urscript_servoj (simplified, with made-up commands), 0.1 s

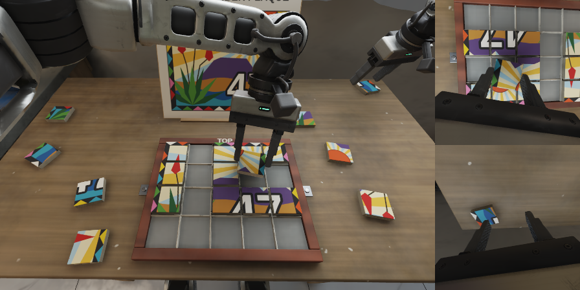R joints 98 51 -109 55 -75 67 -11, 593 -433 62, 27 7 -96, -22 98 1, 66. L joints 98 -5 -105 76 -56 88 62, 330 -76 64, -40 11 -91, 25 97 0, 51. Torso joints 383. Base. Head -1 53. Camera 114 -1 388, 61 -1 -80, -2 -100 0
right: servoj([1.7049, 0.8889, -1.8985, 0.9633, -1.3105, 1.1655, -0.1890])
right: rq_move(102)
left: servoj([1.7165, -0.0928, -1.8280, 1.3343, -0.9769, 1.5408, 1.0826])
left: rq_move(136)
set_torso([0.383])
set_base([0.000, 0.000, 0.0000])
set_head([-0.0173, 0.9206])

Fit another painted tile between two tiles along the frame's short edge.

right: servoj([1.6212, 0.7892, -1.8418, 0.6596, -1.2344, 1.1783, -0.4258])
left: servoj([1.6916, -0.1847, -1.8264, 1.2415, -0.9540, 1.4869, 1.2207])
left: rq_move(148)
